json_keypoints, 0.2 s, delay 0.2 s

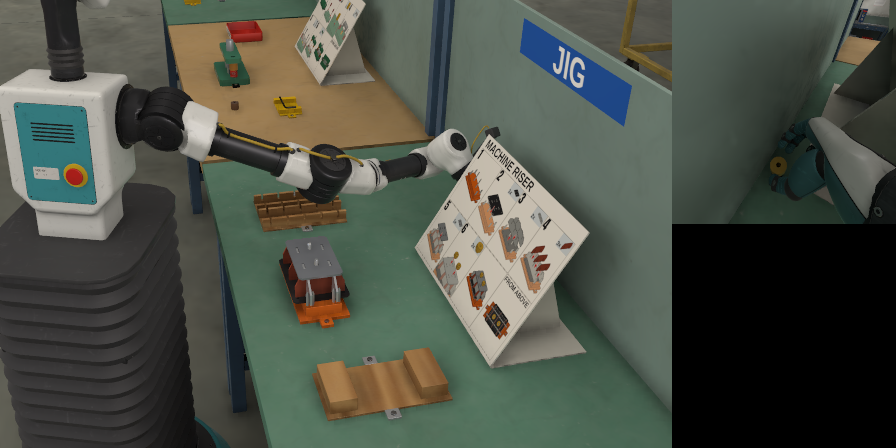R 250 -888 42, 27 -43 -86, -85 -53 0, 40, tips 15 20 124, 24 75 125, 6 75 125, -10 40 66, -21 39 60. Base. Camera -1397 -699 960, 86 11 -50, 13 -99 1
{"arm": {"points": [217.9, -836.7, 145.2, 275.9, -872.6, 42.0, 225.0, -904.2, 41.8], "thumb": [15.0, 19.7, 124.5], "index": [23.6, 74.7, 125.1], "middle": [6.4, 74.5, 124.9], "ring": [-10.0, 40.1, 66.0], "little": [-21.3, 39.2, 59.7]}, "base": [0.0, 0.0, 0.000]}

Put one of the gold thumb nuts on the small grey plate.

{"arm": {"points": [216.4, -839.5, 131.9, 274.5, -875.6, 28.8, 223.3, -907.3, 28.6], "thumb": [15.1, 19.2, 123.7], "index": [23.6, 74.8, 125.1], "middle": [6.4, 74.1, 124.8], "ring": [-10.0, 40.2, 65.2], "little": [-21.3, 39.2, 59.3]}, "base": [0.0, 0.0, 0.001]}
